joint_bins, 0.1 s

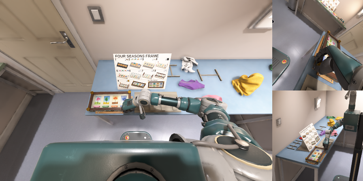R joints 38 37 -83 114 56 -49 -19, 298 53 831, -3 0 -100, -2 100 0, 17, tips 15 31 125, 23 63 125, 7 64 126, -10 40 65, -22 39 59. Torso joints 794. Base. Head 0 62. Camera 114 -2 1496, 47 0 -88, 0 -100 0

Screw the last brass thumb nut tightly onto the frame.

128 128 128 128 128 128 128 34 128 128 128 128 128 128 127 127 128 128 128 128 128 128 128 128 128 128 128 128 128
